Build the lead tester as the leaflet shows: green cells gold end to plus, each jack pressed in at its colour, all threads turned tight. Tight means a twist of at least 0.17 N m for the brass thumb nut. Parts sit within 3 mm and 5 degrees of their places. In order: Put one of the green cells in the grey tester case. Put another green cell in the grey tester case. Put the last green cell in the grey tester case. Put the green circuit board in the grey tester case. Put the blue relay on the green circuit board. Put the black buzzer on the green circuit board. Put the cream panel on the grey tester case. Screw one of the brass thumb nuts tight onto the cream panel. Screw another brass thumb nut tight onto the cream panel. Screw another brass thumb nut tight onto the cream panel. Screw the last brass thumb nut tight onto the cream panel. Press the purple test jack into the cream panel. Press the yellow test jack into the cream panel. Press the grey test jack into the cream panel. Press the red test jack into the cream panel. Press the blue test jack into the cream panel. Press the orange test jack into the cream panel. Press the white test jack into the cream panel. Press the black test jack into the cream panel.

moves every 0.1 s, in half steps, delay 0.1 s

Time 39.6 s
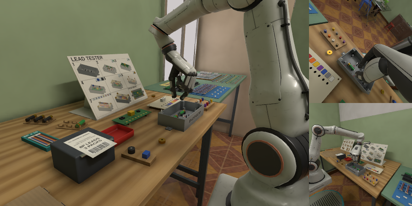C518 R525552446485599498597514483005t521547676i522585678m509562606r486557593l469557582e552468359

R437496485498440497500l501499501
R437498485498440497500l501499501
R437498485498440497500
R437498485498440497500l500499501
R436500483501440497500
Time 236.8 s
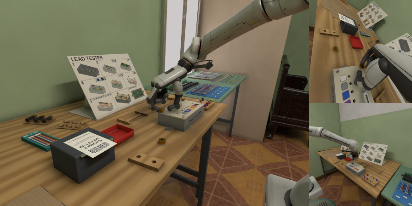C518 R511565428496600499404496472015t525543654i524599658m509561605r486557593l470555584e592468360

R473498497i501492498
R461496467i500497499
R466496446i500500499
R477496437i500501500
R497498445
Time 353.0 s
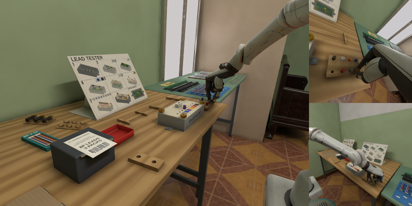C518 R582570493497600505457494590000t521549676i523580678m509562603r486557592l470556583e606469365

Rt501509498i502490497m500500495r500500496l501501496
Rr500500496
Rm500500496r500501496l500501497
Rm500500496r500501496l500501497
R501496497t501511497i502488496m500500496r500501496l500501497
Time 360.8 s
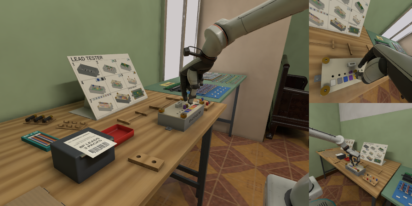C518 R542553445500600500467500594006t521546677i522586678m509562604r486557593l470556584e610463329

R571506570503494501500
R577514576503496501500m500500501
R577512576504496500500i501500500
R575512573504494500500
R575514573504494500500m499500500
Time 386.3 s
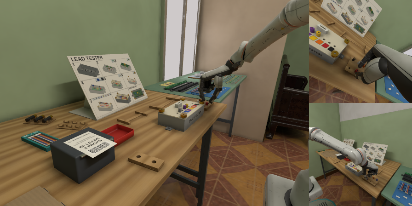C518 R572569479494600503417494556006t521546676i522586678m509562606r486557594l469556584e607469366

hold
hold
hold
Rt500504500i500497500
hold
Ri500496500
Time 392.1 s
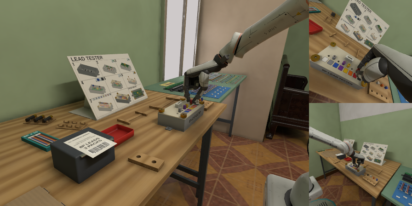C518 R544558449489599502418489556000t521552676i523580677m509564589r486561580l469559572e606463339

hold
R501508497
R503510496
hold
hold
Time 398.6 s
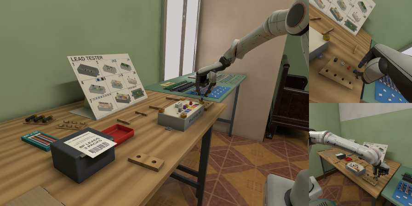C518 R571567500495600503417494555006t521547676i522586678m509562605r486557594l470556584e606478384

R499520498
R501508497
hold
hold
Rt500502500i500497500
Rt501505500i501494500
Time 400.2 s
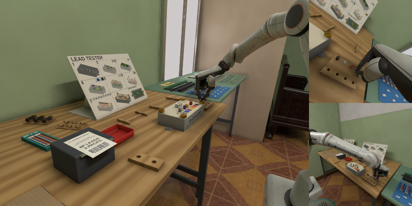C518 R571570500495600504417494555000t522551676i523580678m509562597r487557586l470557578e606478384

Rm500500496r499501496l500501497
R499496498t501512496i502488496m500500496r499501496l500501497
R499482498t502519494i503481493m500501496r499501497l500501497
R500464496t502521493i503480492m500501497r500502498l500501498
R494444485t502521493i503479492m500501497r500502498
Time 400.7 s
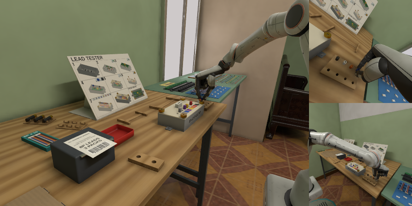C518 R571567500495600504417494555000t522551676i523580678m509563592r486558581l469559574e606478383

R485432472m500501498
R469438448r499502499l500500499
R457456426
R449476412
R447488408
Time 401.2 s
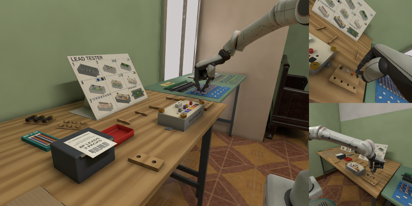C518 R563553487495600504417493555000t521551676i523579678m509564590r485561580l469559572e604469367

R444494407
R445494409
R444494407
R447494408
R447494408
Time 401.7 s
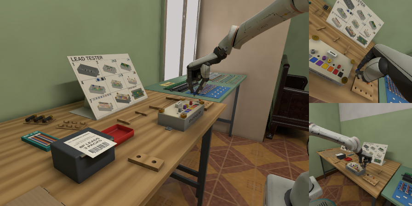C518 R548552462495600504417493555000t521551676i523579678m509564590r485561580l469559572e604464345

R445494409
R447496413
R451498415
R458500427
R465506441
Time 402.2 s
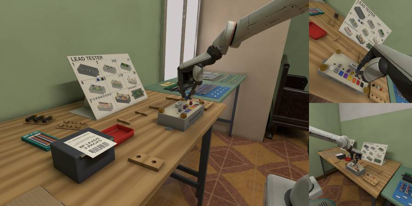C518 R534551438495600505417494555000t521551676i523579678m509564590r485561580l469559572e610463328

R477514462
R489518481
R497512495
hold
hold
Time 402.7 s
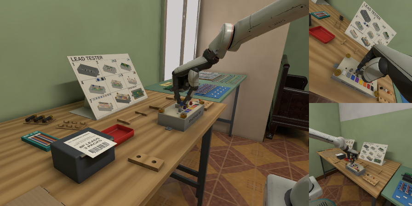C518 R530554431495600504417494555000t521551676i523579678m509564590r485561580l469559572e611463327

R500498500
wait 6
R503502501
hold
hold
R500498500
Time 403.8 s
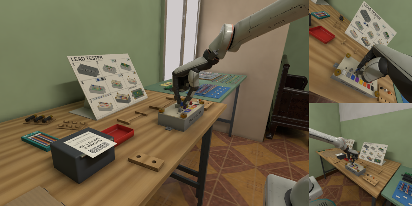C518 R530554431495600504417494555000t521551676i523579678m509564590r485561580l469559572e611463327

hold
hold
R505506497498500501500
R509510495494500501500
R507510496
R503508501
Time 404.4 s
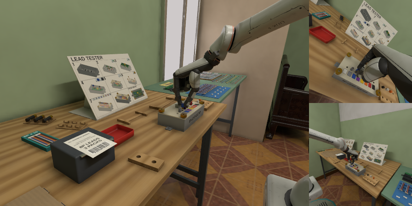C518 R531556430494600501417495555000t521551676i523579678m509564590r485561580l469559572e611463327

R499506503
R499504503
R499502503
R500502500t503522492m500500499r500501499
R501504497
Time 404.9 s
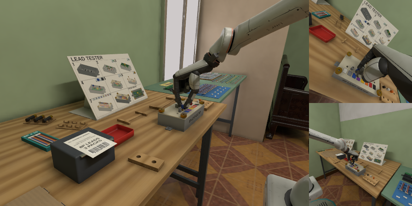C518 R531558431495600501417495555000t521552676i523579678m509564590r485561580l469559572e610463328

R503506496
hold
R501504497
hold
hold
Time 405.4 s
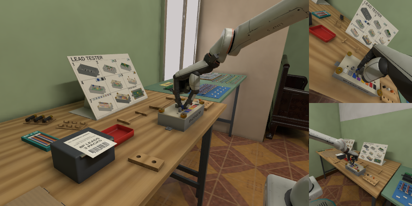C518 R531558431494600501417495555000t521552676i523580678m509564589r486561579l469559572e610463328

R502508499
R502510499
hold
R501508497
hold
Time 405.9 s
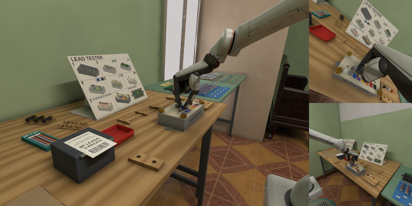C518 R531558431494600501417494555000t522552676i523580678m509564589r486561579l469559572e610463328

hold
R503512496t503526491i504475490
R503516496t505539483i507462482m500500501r500500501l501500501
R503520498t506543480i509458478
R503522498r499500500l501500500
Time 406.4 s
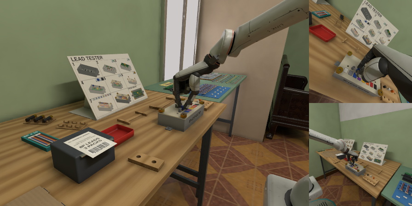C518 R531559431494600502417494555000t521553676i523580678m509564590r486561580l469559573e610463328

R503524496i509457477m500500499r500500499
R503526496
R503520496
hold
hold
R501508497t502522492i504477491
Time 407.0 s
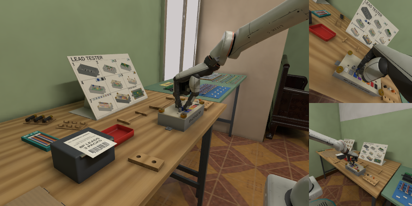C518 R531560431494600502417494555000t521553676i523580678m509564589r486561580l469559572e610463328

R501498497t500499500i500499500
R502496499i500501500
R500496500t500499500i500501500
R500496500t500499499i500501499
R502496499t501498499i500502499
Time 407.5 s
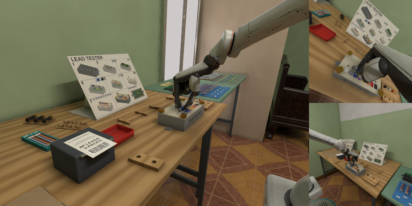C518 R531559430495600501417495555001t521550676i523583679m509564589r486561580l469559572e610463328

R502496499t500496500i499504499m500498506r500497504l501498504
Rt500496501i499505500m500499506r500496505l500498505
Ri499503500m500498511r500498508l501498508
Rm499500507r500499505l501499506
R500496500i500499500m499501506l500500504
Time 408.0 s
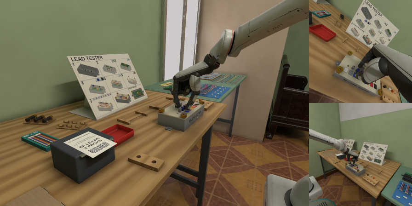C518 R531559430495600501417495555007t521546676i522588678m509562599r486558588l469556580e610463328

R500482500m500500503r500500503l500500502
R504470503i500499500m500500503r500501504l500500503
R516468525m500500503r500500503
R531474552m500500503r500500503
R545490573500500500500l501499501
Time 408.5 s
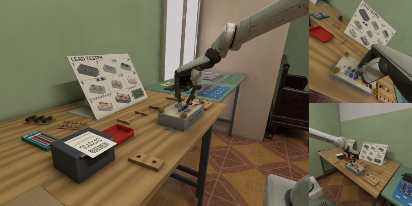C518 R534552436494600501417495555007t521546676i522587678m509562604r486557592l469556584e609463330

R553504587502500499500
R556512593
R555512591r500500501
R554512589
R554512589
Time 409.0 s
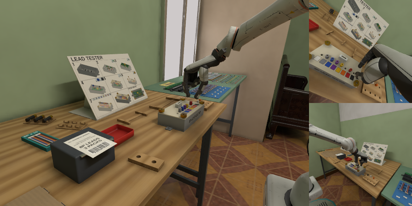C518 R549555461494600501417495555007t521546676i522587678m509562605r486557594l470555585e604464348

R554512589
R554510589504500500500
R553510587
R551510584
R544510572
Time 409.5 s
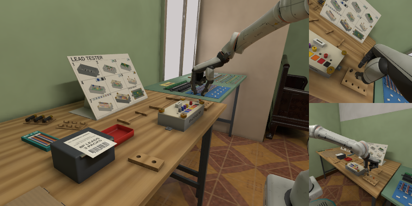C518 R563558486494600502417494555007t521546676i522587678m509562605r486557594l470555585e604471370

R536506558
R526504543503502498500
R517502527
R509500511
hold
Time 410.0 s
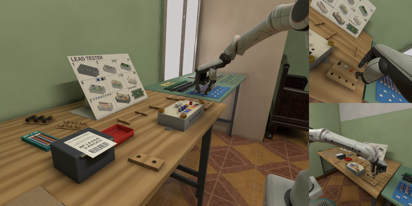C518 R570560497495600503417494555007t521546676i522587678m509562605r486557594l470555585e606475379

R499498498
hold
hold
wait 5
R500498496
hold
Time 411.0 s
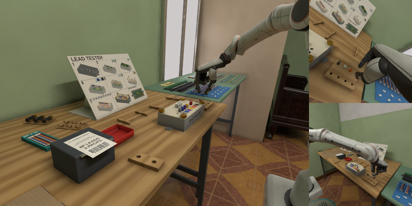C518 R570560496495600503417494555007t521546676i522587678m509562605r486557594l470555585e606475379

hold
hold
R489508488
R479520479
R481530478
R488534486501500502500
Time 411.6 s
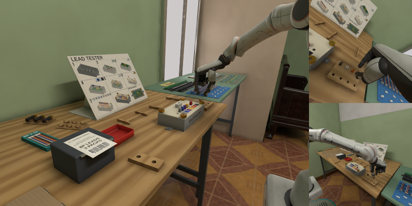C518 R567563494495600503417494555007t521546676i522587678m509562605r486557594l470555585e605474377

R494532494
R498522497
R499508498
hold
R501498497
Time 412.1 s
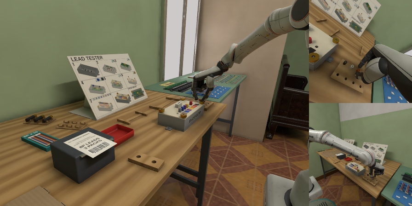C518 R566570493494600503417493555007t521546676i522587678m509562605r486557594l470555585e605475378

Rt500502500i500498500
Rt500505500i500495500
hold
Rt500504500i500495500
Rt500504500i500495500
Rt500501499i500498499
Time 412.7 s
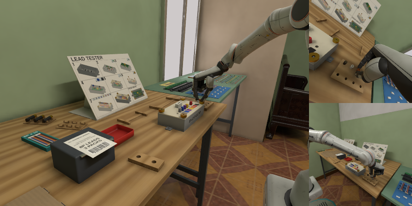C518 R566570493494600503417493555000t521550677i522582679m509562605r486557594l470555585e605475378

Rt501505498i501495498m500500498r500500498l500500498
Rt501509497i501492497m500499495r500500496l501500496
Rt501510497i501491497r500500496
Rm500500495r500500496l501501496
Rm500500495r500500496l501501496
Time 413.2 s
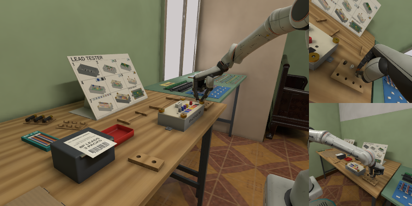C518 R566570493494600503417493555000t521551676i523581678m509561600r486557589l470556580e605475378

Rr500500496
Rm500500496r500501496l500501497
R501496497t501511497i502489497m500500496r499501496l500501497
R501484497t502518494i503483493m500500496r499501496l500501497
R500468496t502520494i503481493m500500496r499501497l500501497
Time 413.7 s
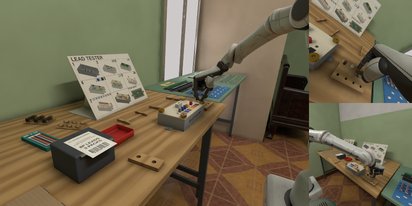C518 R566569493494600503417493555000t521551676i523580678m509562594r486558584l470557575e605474378

R492448486t502521493m500501497r500501497l500501498
R485438472i503481493m500501497r500502498l500501498
R471444448m500502498l500501499
R458460425r499502499
R452474413
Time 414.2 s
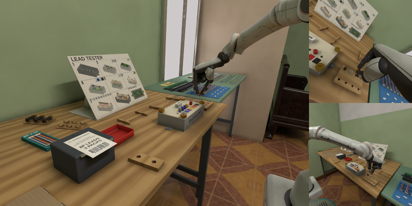C518 R561556484494600504417493555000t521552676i523580678m510564590r486560580l469559572e604468365

R452484413
R452488413
R451488411
R453488414
R455492420
